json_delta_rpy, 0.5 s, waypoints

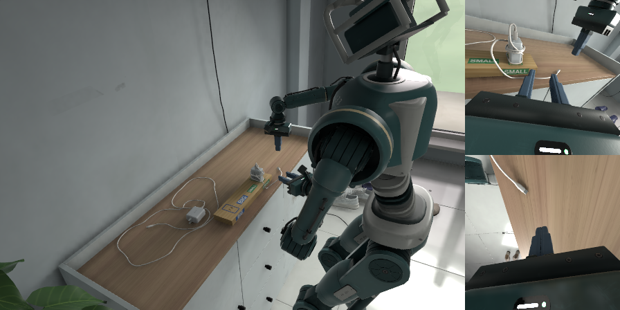R 473 -304 63, -1 0 -100, 99 15 -1, 0. L 357 -123 49, 90 -41 -17, -41 -91 3, 30. Base. Camera -104 895 809, 49 -71 -50, -84 -53 -8

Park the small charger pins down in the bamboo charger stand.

{"right": {"position": {"x": -27.7, "y": 56.7, "z": -11.6}, "rotation": {"roll": 0.0, "pitch": 0.0, "yaw": 25.3}, "grip": 0.22}, "left": {"position": {"x": 0.0, "y": 0.0, "z": 0.2}}}
